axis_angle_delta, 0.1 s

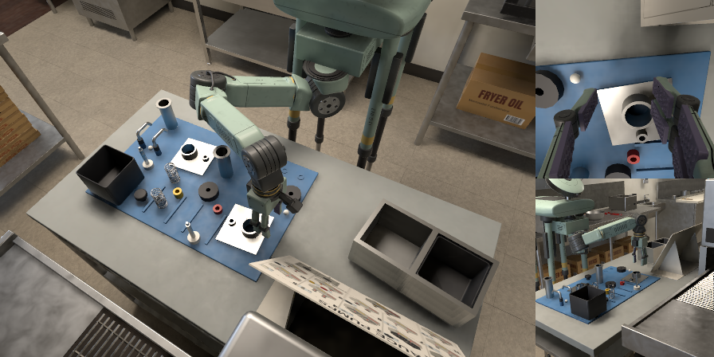R 667 65 996, -1 -1 -100, 100 -6 -1, 59. Base. Camera 1030 318 1774, -49 -33 -81, -51 86 -5

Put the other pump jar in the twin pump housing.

position: 0.0 -0.1 0.0; rotation: 1.00 -0.02 -0.09 0.1
base: -0.1 -1.9 0.0
